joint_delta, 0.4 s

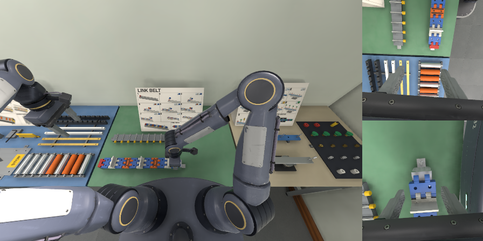R joints -21 47 33 124 -55 47 7, 264 29 96, 0 0 -100, -100 0 0, 67. L joints -12 -5 -34 93 -21 83 66, 320 439 339, 0 0 -100, -100 4 0, 67. Torso joints 584. Base. Head 0 53. Camera 46 2 740, 60 0 -80, 0 -100 0

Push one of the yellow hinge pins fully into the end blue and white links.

R520436557482585568439500 L500501500499500500500500 B500500500 E501499
